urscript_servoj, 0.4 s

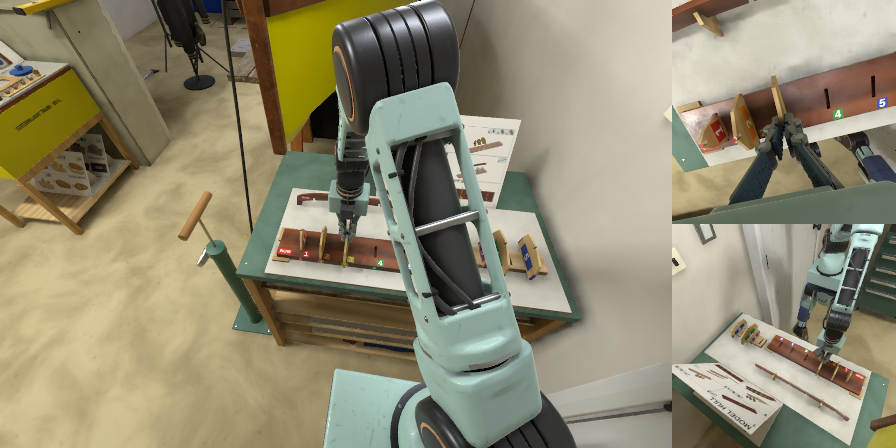R joints -32 44 -12 103 15 35 10, 484 190 106, 0 0 -100, 1 -100 0, 5. Torso joints 423. Base. Head 9 52. Camera -5 147 773, 61 10 -78, 15 -99 0
servoj([-0.5636, 0.7627, -0.2176, 1.8028, 0.2643, 0.6079, 0.1801])
rq_move(246)
set_torso([0.423])
set_base([0.000, 0.000, 0.0000])
set_head([0.1539, 0.8995])

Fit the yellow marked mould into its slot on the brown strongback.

servoj([-0.5592, 0.7764, -0.2126, 1.7997, 0.2674, 0.5965, 0.1769])
rq_move(255)
set_base([0.000, 0.000, -0.0001])
set_head([0.1539, 0.8979])
